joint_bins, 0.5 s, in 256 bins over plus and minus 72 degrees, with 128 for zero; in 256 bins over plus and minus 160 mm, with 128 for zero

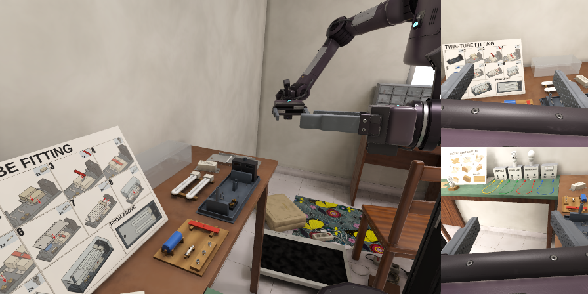R joints 75 52 -137 78 36 69 -110, 411 -159 245, -20 97 -15, 98 20 -4, 99. L joints -46 1 45 130 -43 15 -163, 379 354 361, 98 -21 -7, -21 -97 -14, 110. Torso joints 917. Base. Camera 417 772 454, 26 -90 -35, -96 -28 2

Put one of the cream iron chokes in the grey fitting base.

140 120 123 123 78 108 97 223 128 128 128 128 128 128 128 255 128 128 128 128
